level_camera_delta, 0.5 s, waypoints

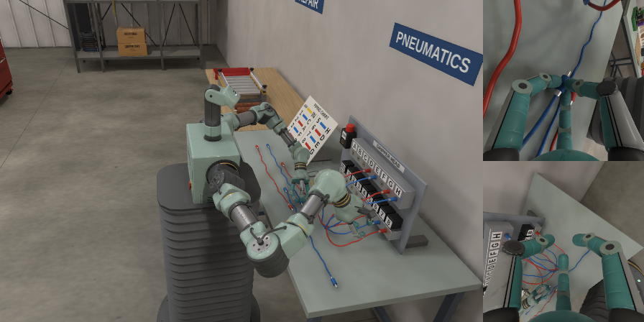R 417 785 896, 60 79 13, -77 61 -16, 32, tips 0 -24 146, 21 12 147, -20 12 147. L 325 1077 1411, -3 63 -77, -3 -77 -63, 10, tips 0 11 142, 14 -4 143, -13 -4 143. Base. Camera 1112, 2 52 85, 100 -4 0

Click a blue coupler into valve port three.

R500500499500500499499t500500501i500500500m500500500 L500478500500500500490t500498499i486504493m514503493 B500499500
